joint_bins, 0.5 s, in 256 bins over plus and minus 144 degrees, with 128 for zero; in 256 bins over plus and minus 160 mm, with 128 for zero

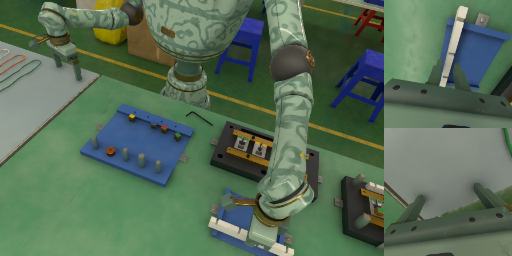R joints 6 -2 14 102 130 131 118, 359 -310 13, 0 0 -100, 0 -100 0, 110. L joints 48 40 -23 35 74 -95 -66, 484 552 51, -1 0 -100, -96 -28 1, 26. Torso joints 431. Base. Camera 794 529 644, -59 -35 -73, -60 80 11

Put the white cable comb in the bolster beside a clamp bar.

128 128 128 128 128 128 128 255 128 128 128 128 128 128 128 0 128 128 128 128
